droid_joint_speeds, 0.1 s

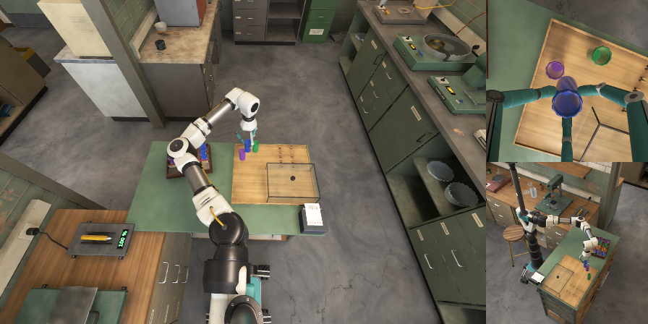R joints 80 50 86 84 -82 -100 55, -30 -757 188, -1 0 -100, -99 16 1, 35, tips 0 -24 198, 20 12 199, -21 12 199. Torso joints 467. Base. Head -88 58. Camera -23 -84 1079, 2 -52 -85, -100 -3 0

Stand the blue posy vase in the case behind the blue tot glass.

[0.18, -0.52, -0.08, 0.18, -0.12, 0.07, 0.49, 0.88, 0.000, 0.000, 0.000, 0.000, 0.000, 0.000, 0.000, 0.000, 0.000, 0.002, 0.000, 0.000, 0.00, 0.00, 0.00]
